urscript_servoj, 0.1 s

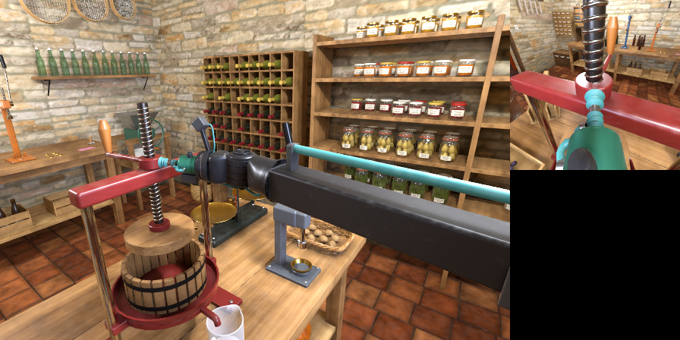R joints -37 91 313 315 90 -31 76, 1004 848 1219, 37 93 2, 90 -37 25, 40. Torso joints 688. Camera 355 717 1403, 94 -12 -32, -14 -99 -2
servoj([-0.6490, 1.5948, 0.313, 0.315, 1.5727, -0.5404, 1.3305])
rq_move(0)
set_torso([0.688])

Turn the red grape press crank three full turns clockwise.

rq_move(255)
